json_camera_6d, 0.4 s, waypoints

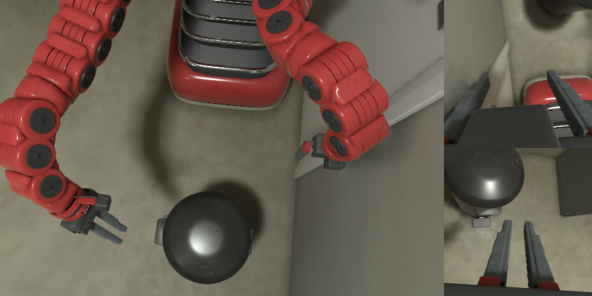R -228 188 794, 39 55 74, -25 83 -49, 16. L 217 22 807, 0 20 98, -99 -10 2, 80. Camera 1388, 0 -20 -98
{"right": {"position": [-0.228, 0.188, 0.794], "rotation": [0.887, -0.004, -0.461, -0.253, 0.833, -0.493], "gripper": 0.016}, "left": {"position": [0.217, 0.022, 0.807], "rotation": [-0.103, 0.975, -0.196, -0.995, -0.102, 0.019], "gripper": 0.080}}

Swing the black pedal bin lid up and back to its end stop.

{"right": {"position": [-0.229, 0.209, 0.895], "rotation": [0.888, -0.004, -0.460, -0.252, 0.832, -0.495], "gripper": 0.016}, "left": {"position": [0.216, 0.043, 0.909], "rotation": [-0.104, 0.975, -0.197, -0.995, -0.102, 0.019], "gripper": 0.080}}
